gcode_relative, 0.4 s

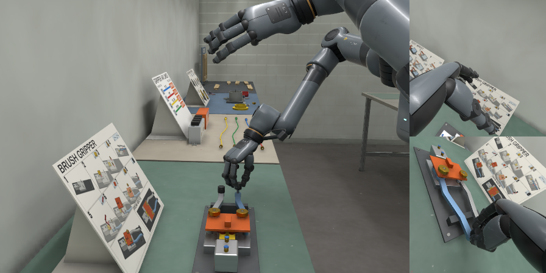R 497 -311 79, 2 1 -100, 85 52 2, 13, tips 17 32 123, 25 61 124, 6 62 124, -14 43 56. L 540 2 500, 49 -68 -55, -80 -60 4, 96, tips 17 13 122, 29 -106 123, 6 -107 125, -18 -107 121. Base. Camera 599 853 505, 0 -97 -23, -100 0 0

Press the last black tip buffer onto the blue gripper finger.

T1 G91 G1 X0.2 Y0.1 Z-4.8 A0.0 B0.0 C0.0 S0.0
